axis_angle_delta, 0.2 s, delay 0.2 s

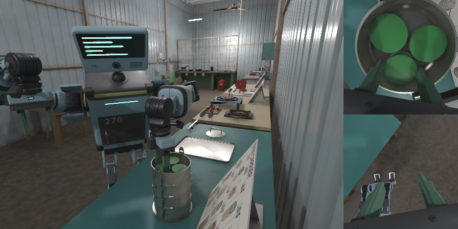R 468 -299 325, 4 1 -100, 13 -99 0, 57. L 621 79 182, 0 0 -100, 99 12 0, 55. Base. Camera 1176 -74 534, -91 32 -28, 34 94 -3

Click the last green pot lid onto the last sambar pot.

right position: 0.1 0.0 -0.1
left position: 0.0 0.0 -1.4; rotation: 0.23 0.97 -0.02 0.1; gripper: 4.0
base: 0.0 0.0 0.0
